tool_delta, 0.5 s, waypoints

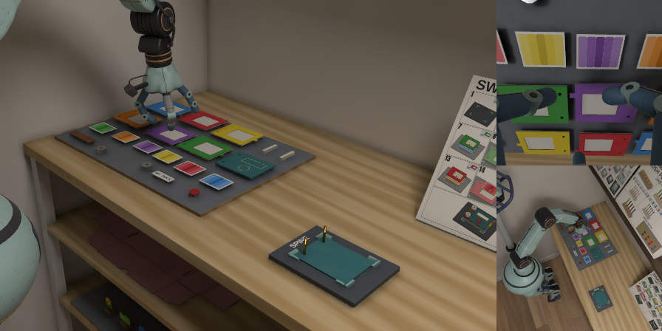R -180 505 1239, 8 99 8, -32 -5 95, 90, tips 0 -35 136, 31 18 137, -77 44 144. Base. Camera 580, 1 44 90, 100 -2 0

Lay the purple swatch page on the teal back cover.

R513534507500501500500t500500500i500500500m500500500
